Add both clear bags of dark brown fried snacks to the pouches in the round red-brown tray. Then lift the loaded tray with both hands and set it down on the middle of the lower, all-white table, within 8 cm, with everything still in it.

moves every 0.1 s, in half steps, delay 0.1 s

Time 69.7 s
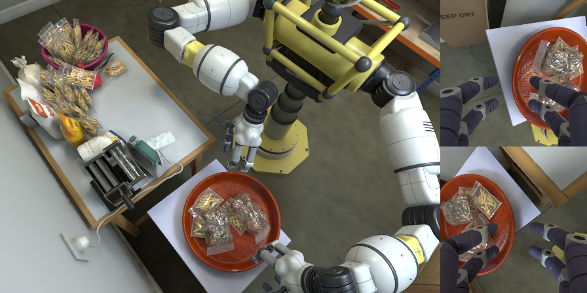C564 R538764368482594472495527596071t529452735i529548735m471548734r471452735e462684466 L565764257471594515459473587070t529548735i529452735m471452735r471548734e693716291

hold
hold
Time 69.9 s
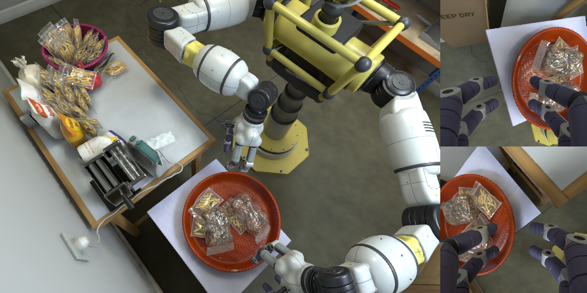C564 R538764368482594472495527596071t529452735i529548735m471548734r471452735e462684466 L565764257471594515459473587070t529548735i529452735m471452735r471548734e693716291

hold
hold
hold
hold
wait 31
done
